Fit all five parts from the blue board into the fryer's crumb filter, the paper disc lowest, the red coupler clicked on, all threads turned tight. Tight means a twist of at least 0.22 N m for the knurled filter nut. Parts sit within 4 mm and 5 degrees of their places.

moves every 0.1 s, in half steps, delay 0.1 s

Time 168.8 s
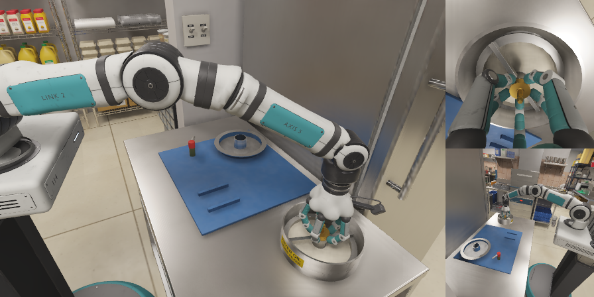C532 R565638368500600500403500478037t500474646i524492646m515523647r484521647l475492647e471535367

R497498499500492500500i503499500
R496498500500476500500t500498500l498499500
R496498500500452500500i501500501
R497498499500424500500t500498500i501500501m501500501r499501501l499500501
R497498499500404500500i501500501
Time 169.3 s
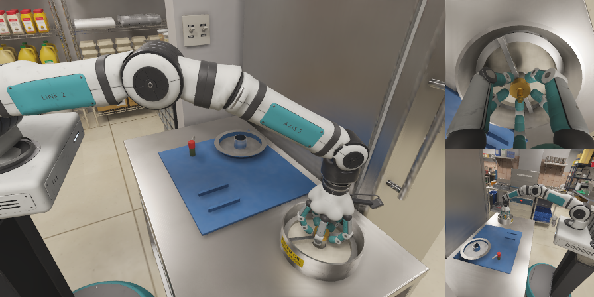C532 R565638368500600500412500453043t500471646i528491646m517525646r482524646l472491646e471534367

R497498499500398500500
R497498499502398499500
R497498499502396499500
R499498498500396500500
R499498498500398500500
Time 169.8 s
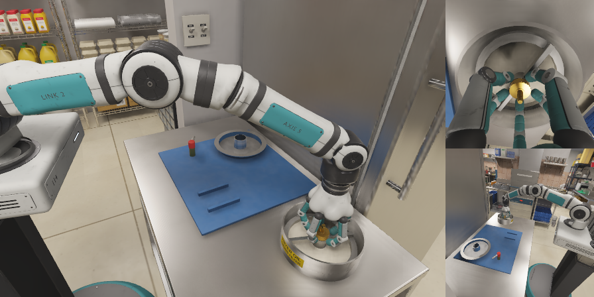C532 R565638368500600500479500402045t500470646i529491647m518525647r482525647l471491647e471534367

R497498499500398500500
R497496499500396500500
R497496499500396500500
R497498499500396500500
R497498499500396500500
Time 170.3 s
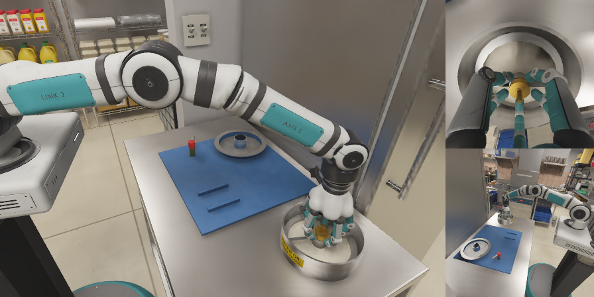C532 R565638368500600500576500434045t500470646i529491647m518525647r482525647l471491647e471534367

R497498499500398500500
R497498499500398500500
R497498499500396500500
R497498499500396500500
R497498499500398500500
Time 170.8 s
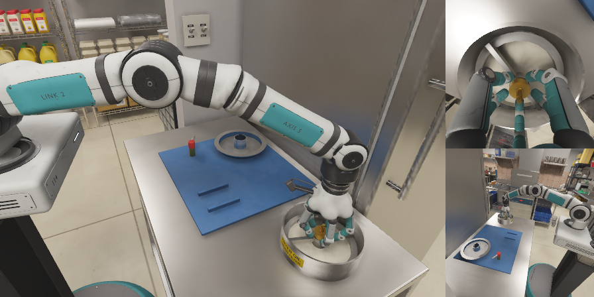C532 R565638368500600500597500526045t500470646i529491647m518525647r482525647l471491647e471534367

R499498498500398500500
R499498498500396500500
R497498499500396500500t500502500i496501500m498497500r502497500l503501500
R497498499500396500500t500506500i495502500m497495500r503496500l505501500
R497498499500410500500t500504500i495502500r504496500
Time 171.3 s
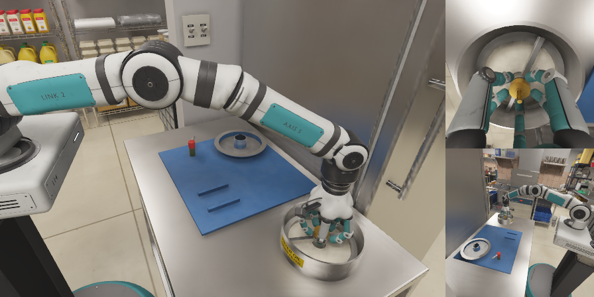C532 R565638368500600500542500591044t500470646i528491647m517525647r482524647l472491647e471534367

R497498499500450500500t500504501i494502500m497495500r504496500l505502500
Rt500499500m497495500r504496500l505502500
Rt500503498i494501497m497495497r504495497l505502497
Rt500508496i487504493m493490494r507490494l512504494
R497498499500516500500t500513494i481506489m489485489r511485489l518506489
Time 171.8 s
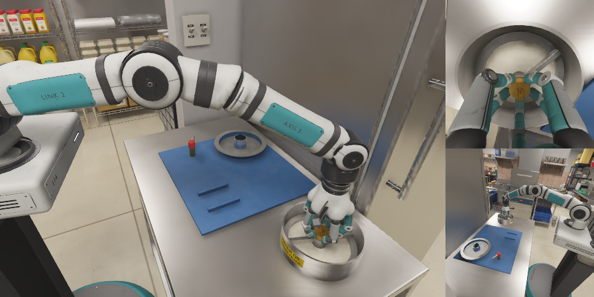C532 R565638368500600500502500600034t500474646i524493647m514520647r485520647l477492647e471534367

R497496499500556500500
R497496499500588500500l517506491
R497496499500600500500m490487491r510486491
R497496499500602500500
R497496499500602500500
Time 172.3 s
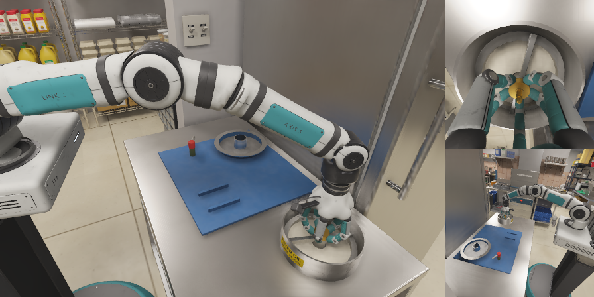C532 R565638368500600500555500584031t500475646i523493646m514519646r486519646l477492646e471534367

R497496499500602500500
R497496499499602498500
R497496499499602498500
R497496499500602500500
R497496499502592499500
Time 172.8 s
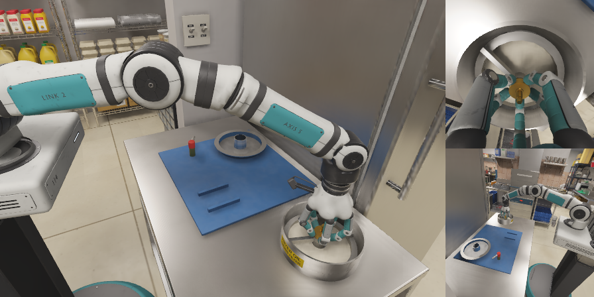C532 R565638368500600499600500494032t500476646i523493646m514519646r486519646l477492646e471534367

R497496499502570499500
R497496499500550500500
R497496499500542500500
R498496501500542500500
R498496501500542500500
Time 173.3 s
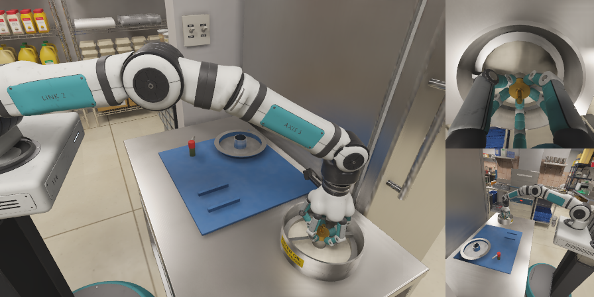C532 R565638368500600500580501440032t500476646i523493646m514519646r486520646l477492646e471535367

R498496501499542498500
R497496499499542498500
R497496499500542500500
R498496501500542500500
R498496501500542500500
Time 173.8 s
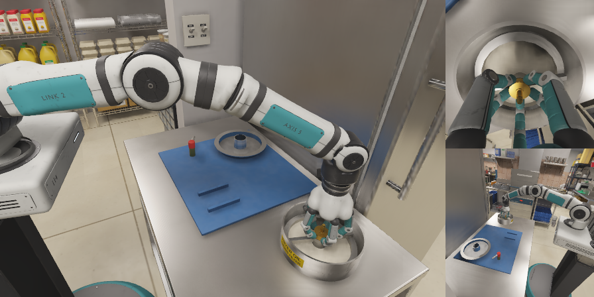C532 R565638368500600500551500414032t500476646i523493646m514518646r487520646l477493646e471535367

R498496501500542500500m488488491r509485491
R498496501500538500500i483508490r508484491l517503491
R498496501499528498500i484509491m486489492l517501492
R497494499499520498500i485511491m485490492r506483491l518499491
R497494499500516500500i486512491m484491492r505482491l519498491
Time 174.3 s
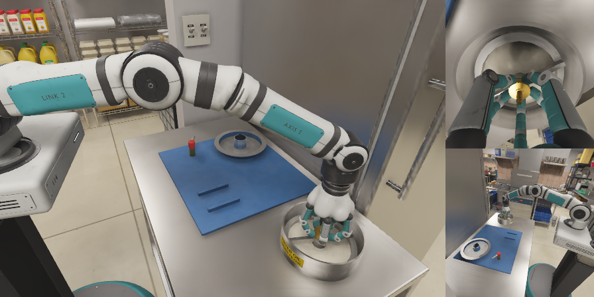C532 R565638368500600500523500403032t500476646i521490646m516517646r488521646l476496646e471535367

R497496499500514500500i486513491m483491491l519497491
R497494499500514500500
R497494499500516500500t500511494i486514491m483492491r504482491l519496491
R497496499500516500500
R497494499500516500500i487515491m482492491r504481491l520494491
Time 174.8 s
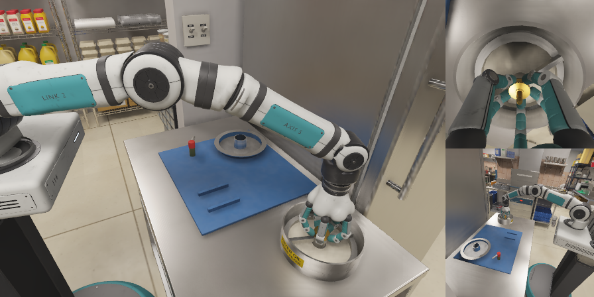C532 R565638368500600500509500400032t500476645i521491646m516517646r488521646l476496646e471535367

R497494499500516500500
R497494499500518500500i487515491m481493492r503481491l520493491
R497498499500498500500
Ri488516491r503480491l520493491
hold
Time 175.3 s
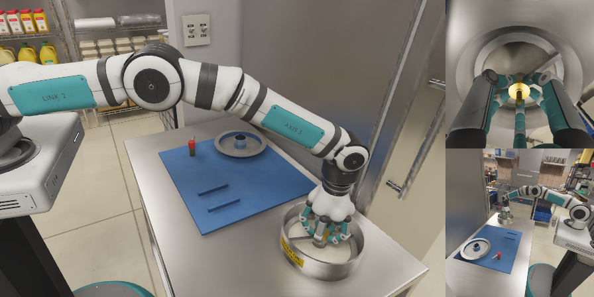C532 R565638368499600500505500400031t500476645i522493646m514518646r486520646l476493646e471535367

hold
Ri487510492m483493492r506482491
Rt500510496i489507494m488493494r506487493l517499493
Rt500504499i496503498m494498498r502494498l507498498
Rt500499500i501500500m500501500r499500500l500499500
Rr499500500l500499500
Rm500501500r499500500l499499500
Rt500499499i501500499r499500499
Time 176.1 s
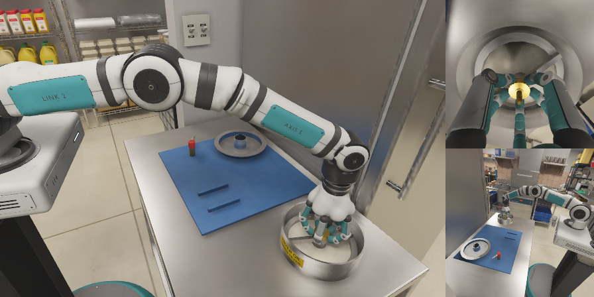C532 R565638368499600500504500400035t500474646i524494646m516519647r485521647l475493647e471535367

Rt500497499i502500499m501502499r498502499l498499499
Ri503500499m501503499l498499499
Rt500498500i502500500
Rt500500501
Rt500500501i502498501m501502501r499501501l498499501
Rt500499501i502497501m501502501r499501501
hold
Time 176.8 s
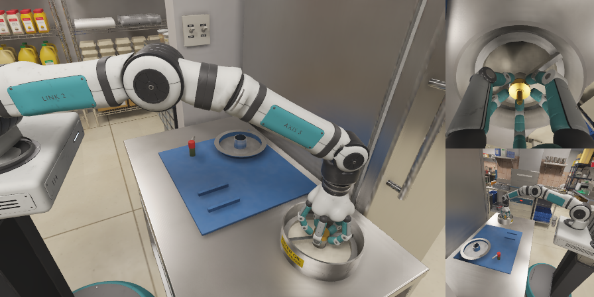C532 R565638368499600500504500400041t500471646i527493646m517523646r483524646l472492646e471535367

Rr500501500
Rl500499500
R497494499t500498500i502499500m501502500r499502500l499499500
R497478499t500494500i505498500m503505500r497504500l495498500
R498458501t500491500i508497500m505507500r495507500l492497500
R495440507t500489500i510496500m506509500r494508500l490497500
R491432517
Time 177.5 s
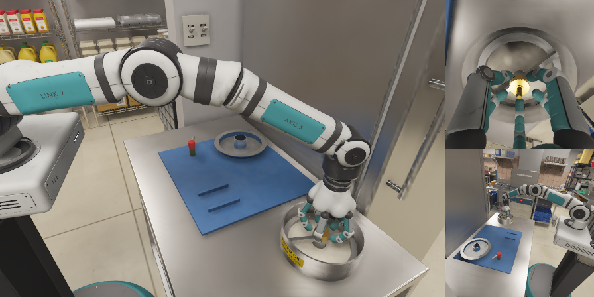C532 R565634368499600500504500400052t500465646i532490646m520527647r480528647l468490647e471532367

R479444544r497504500
R469468575l498499500
R462488592500500500500
R461498598
R459500599
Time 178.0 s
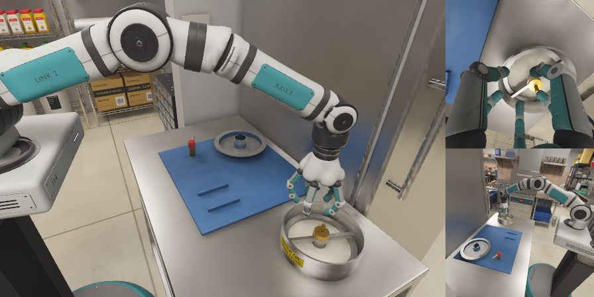C532 R559623383500600500504500400068t500458646i540487646m524534647r476534647l460487647e466519374

R461502598
R461504598
R459506599
R461504598
R461502598
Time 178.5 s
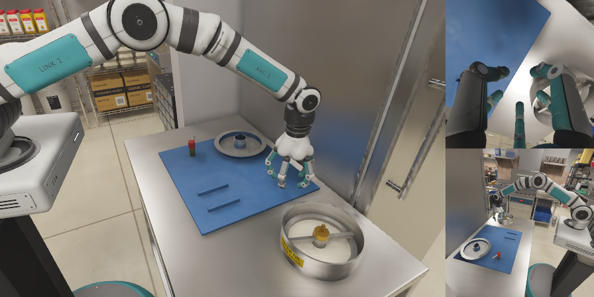C532 R549624411500600499503499400068t500458646i540487646m524534647r475534647l460487647e462514387

R461502598
R461504598
R461504598
R461504598
R461504598
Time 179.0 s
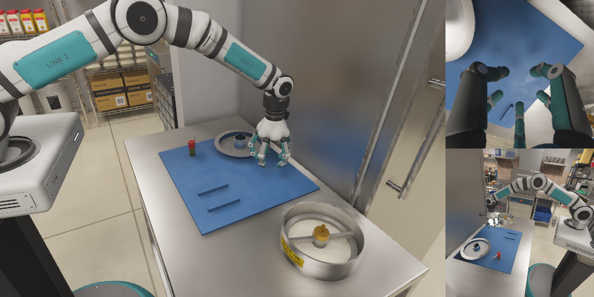C532 R539626436500600499503499400068t500458646i540487646m524534647r475534647l460487647e457515400

R460504596
R462502595
R461504598
R461504598
R460504596
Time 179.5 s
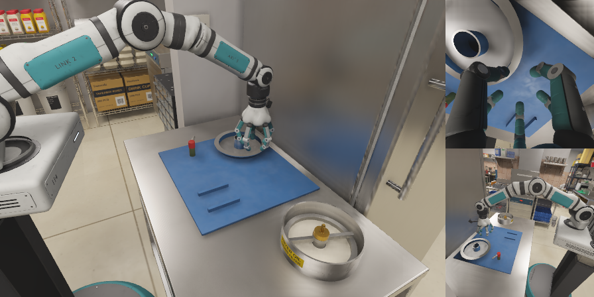C532 R528628466500600499503499400068t500458646i540487646m524534647r475534647l460487647e453521413

R462506592
R466508586
R473512563
R483516539
R491512517
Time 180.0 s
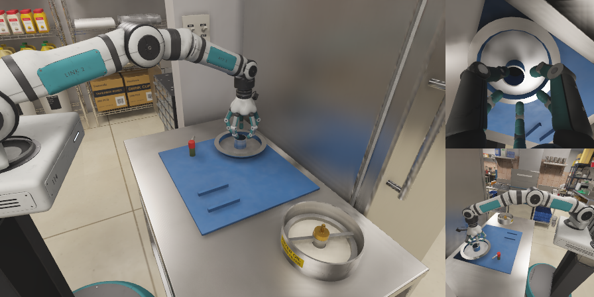C532 R519630490500600499503499400068t500458646i540487646m524534647r475534647l460487647e448534424

hold
hold
hold
hold
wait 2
R497496495
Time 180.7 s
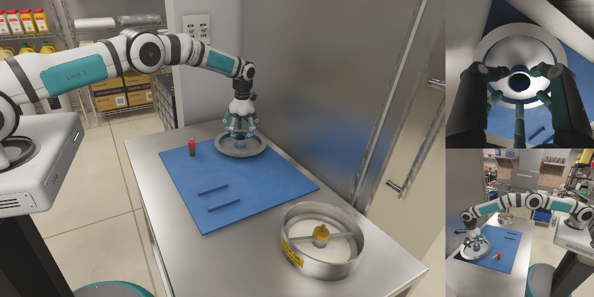C532 R518632492500600500503500400068t500458646i540487646m524534647r475534647l460487647e448537426

hold
hold
R498498497
R498500497
R498508497
R496518497i499500500m499499500r501499500l502501500
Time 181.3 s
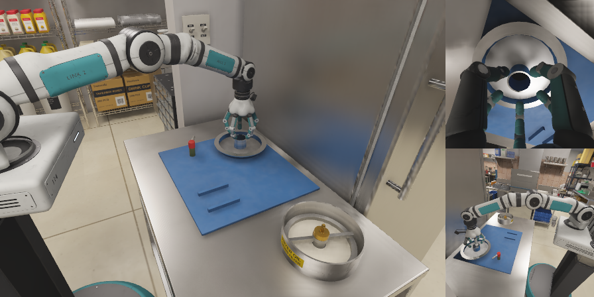C532 R518632492500600500503500400068t500458646i540487646m524534647r475534647l460487647e448537425

R496528497t500504500i496502500m497496500r503496500l505502500
R497532499t500507500i493503500m495493500r505493500l508503500
R499528498t500510500i490503500m494491500r506491500l510503500
R498518497t500511500i489503500m493490500r507490500l511504500
R498506497t500511501i490503500m497496500r503496500l506502500
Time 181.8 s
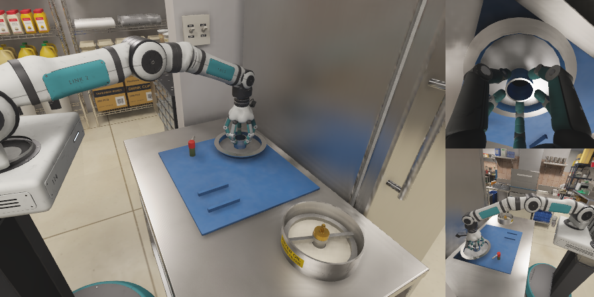C532 R518639492499600500503500400058t500462646i536489646m521530647r479530647l465489647e448542426

Rt500502500i496501499m497496499r503496499l506502498
Rt500510495i484505492m490485492r511485492l518505491
Rt500518489i473508484m483475483r518475483l530508483
Rt500522487i469510481m480472480r520472480l533510479
Ri470510482m481474481l533510480
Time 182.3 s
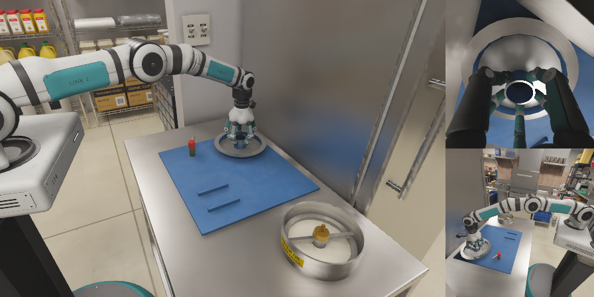C532 R518641492500600500503500400046t500468646i530490646m518525646r482525647l470491647e448543426

R498496497t500522489m481475482r518474482
R500480488500496500500l532509481
R506462478502492499500
R516452452502490499500
R526454424500486500500
